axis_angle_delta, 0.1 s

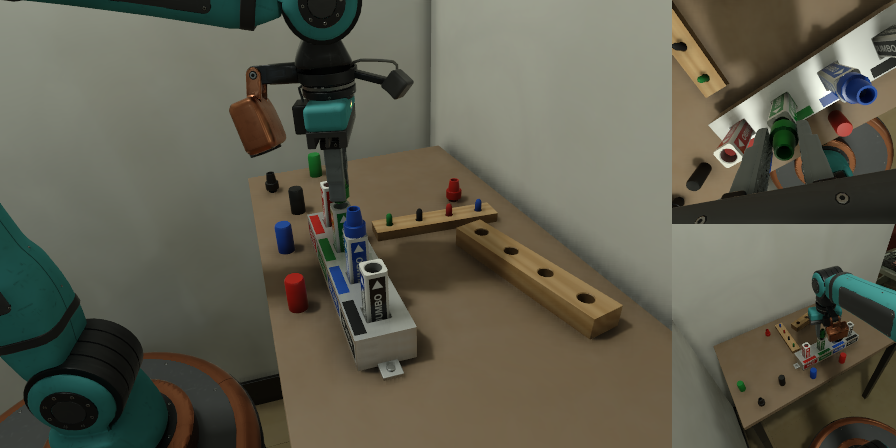R 465 -136 137, 0 0 -100, -49 -87 0, 25. Camera 266 -667 402, 29 82 -49, 92 -38 -9

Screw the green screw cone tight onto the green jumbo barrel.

position: 0.0 0.0 -0.5; gripper: 2.2
